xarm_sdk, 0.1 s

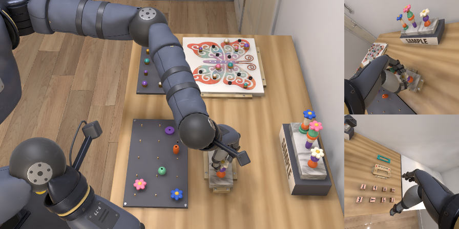R 587 -185 243, 0 0 -100, 100 0 0, 96, tips 15 -12 123, 21 106 124, 4 106 125, -13 107 122, -28 104 102. L 648 183 69, 0 0 -100, -25 -97 0, 27, tips 15 -22 124, 24 -64 126, 7 -64 126, -10 -40 66, -21 -39 59. Camera 782 -426 890, -28 62 -73, 91 41 0
right.set_servo_cartesian([587.4, -185.1, 243.3, -180.0, 0.0, 90.0])
right.set_gripper_position(850)
right.move_thumb(15.0, -12.0, 123.1)
right.move_index(21.1, 105.6, 124.2)
right.move_middle(4.0, 106.3, 125.3)
right.move_ring(-12.5, 106.7, 121.6)
right.move_little(-28.1, 104.4, 102.2)
left.set_servo_cartesian([648.3, 183.2, 69.4, -179.9, -0.2, -14.3])
left.set_gripper_position(235)
left.move_thumb(14.6, -22.2, 124.4)
left.move_index(23.9, -63.6, 125.8)
left.move_middle(6.6, -64.0, 126.1)
left.move_ring(-9.6, -40.0, 66.3)
left.move_little(-20.9, -39.1, 59.3)

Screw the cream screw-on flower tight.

right.set_servo_cartesian([587.4, -185.8, 243.2, -180.0, 0.0, 90.0])
left.set_servo_cartesian([647.9, 181.7, 69.0, -180.0, -0.1, -16.6])
left.set_gripper_position(86)
left.move_thumb(15.6, -34.9, 121.8)
left.move_index(22.9, -59.3, 123.7)
left.move_middle(6.0, -60.1, 123.5)
left.move_ring(-9.5, -40.0, 63.8)
left.move_little(-20.9, -39.1, 57.3)
